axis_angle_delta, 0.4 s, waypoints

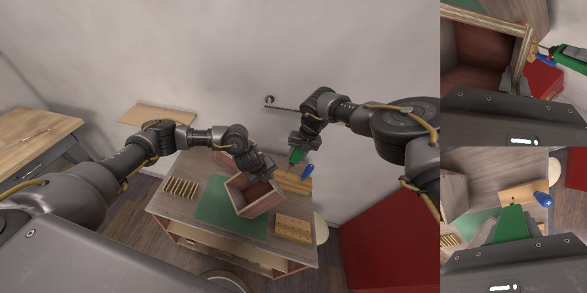R 675 -155 253, 0 1 -100, 2 -100 -1, 42. L 542 -56 230, 35 -45 -82, 50 -65 57, 11. Base. Camera 129 25 805, 65 21 -73, 30 -95 0

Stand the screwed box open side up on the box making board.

right position: 0.0 0.1 0.1; rotation: 0.14 -0.99 -0.06 0.3; gripper: 3.2
left position: 1.4 1.9 -4.5; rotation: 0.62 0.61 0.50 26.1; gripper: 0.0
base: 0.0 0.0 0.0
